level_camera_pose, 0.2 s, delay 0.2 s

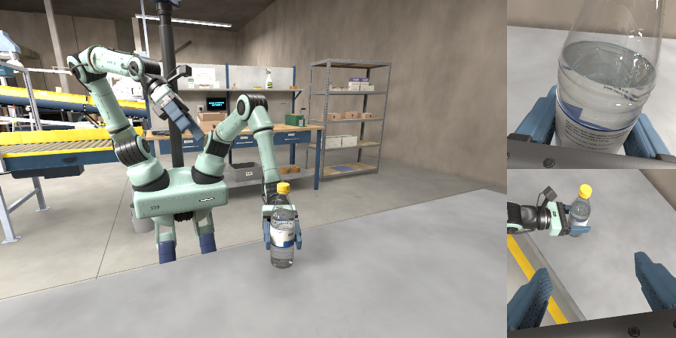R -160 68 639, 61 70 -36, -12 -36 -92, 94. L 70 335 535, 0 24 -97, -100 0 0, 64. Camera 1228, 0 26 96, 100 1 0
R460517410561570464488464408094 L517584384500524403400500500064

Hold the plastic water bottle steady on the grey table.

R470528398547577457494454411094 L489584386483524404402500517060
